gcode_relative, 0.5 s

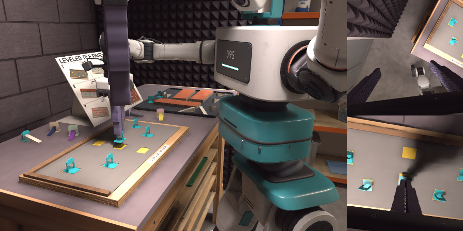R 446 -122 975, 0 0 -100, -57 -82 0, 3. L 458 267 1193, 0 0 -100, 0 -100 0, 128. Base. Camera 475 686 1277, -23 -92 -31, -97 24 -1

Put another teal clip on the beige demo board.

T1 G91 G1 X-0.2 Y0.4 Z-7.5 A0.0 B0.0 C-1.0 S0.0
